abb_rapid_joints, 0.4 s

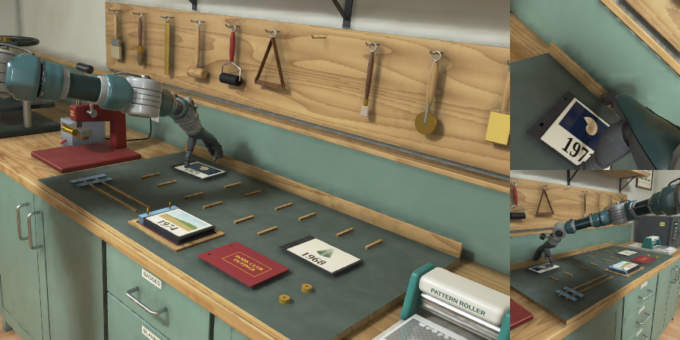R joints 75 46 -91 53 66 -41 41, 722 -394 59, 3 3 -100, 94 -33 2, 96, tips 15 -12 122, 24 127 113, 3 127 120, -15 127 113, -28 76 109. Torso joints 710. Base. Camera -919 -1043 612, 92 25 -31, 29 -96 6
MoveAbsJ [74.7,45.9,-91.1,53.1,65.5,-40.5,40.9], vmax, fine, tool0;
g_MoveTo 96.0;
Set_thumb [15.3,-12.0,122.0];
Set_index [23.7,127.0,112.9];
Set_middle [3.5,126.8,120.4];
Set_ring [-14.5,127.1,112.5];
Set_little [-27.6,76.4,109.1];
Set_torso [710.4];
Set_base [0.0,0.0,0.0];

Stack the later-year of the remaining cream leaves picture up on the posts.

MoveAbsJ [73.3,46.3,-91.3,54.4,63.6,-39.5,43.3], vmax, fine, tool0;
Set_thumb [15.3,-11.9,122.0];
Set_index [23.7,127.2,113.2];
Set_ring [-14.5,127.2,112.4];
Set_little [-27.7,76.4,109.1];
Set_base [0.0,0.1,0.0];
